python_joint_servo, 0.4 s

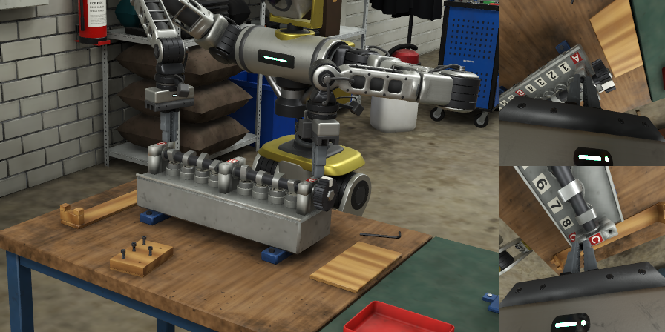R joints 129 22 -129 110 -59 61 165, 392 -90 180, 0 0 -100, 99 -14 0, 8. L joints 99 79 -91 126 96 -95 -170, 337 316 182, 0 0 -100, 60 80 0, 8. Torso joints 396. Base. Camera 1694 1295 738, -72 -62 -31, -66 75 4
right.servo_j([2.257, 0.388, -2.250, 1.919, -1.029, 1.070, 2.881])
right.gripper.move(0.008)
left.servo_j([1.737, 1.379, -1.596, 2.191, 1.672, -1.663, -2.963])
left.gripper.move(0.008)
torso.move(0.396)
base.move(0.000, 0.000, 0.000)

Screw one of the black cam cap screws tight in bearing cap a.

right.servo_j([2.267, 0.381, -2.260, 1.914, -1.015, 1.064, 2.954])
right.gripper.move(0.023)
left.servo_j([1.737, 1.377, -1.597, 2.191, 1.672, -1.665, -2.963])
left.gripper.move(0.000)
